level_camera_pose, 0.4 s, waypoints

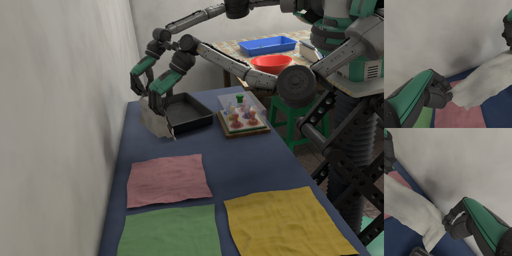R -222 403 1148, 0 100 -6, -90 -2 -44, 0, tips 11 42 121, 20 45 124, 5 56 124, -12 47 122, -27 49 110. L -138 396 955, -5 100 7, 94 2 35, 0, tips 16 -45 122, 21 -60 125, 4 -57 125, -12 -54 121, -27 -56 109. Base. Camera 608, -5 44 90, 99 11 0
R444601537500600494410498456000t500500500i500500500m500500500r500500500l500500500 L465599489495600507594502535000t500500500i500500500m500500500r500500500l500500500 B500500500

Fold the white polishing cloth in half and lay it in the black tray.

Rt505502500i499496499m499499500r499500500 Lt500497499i500503499m500502499 B500494500
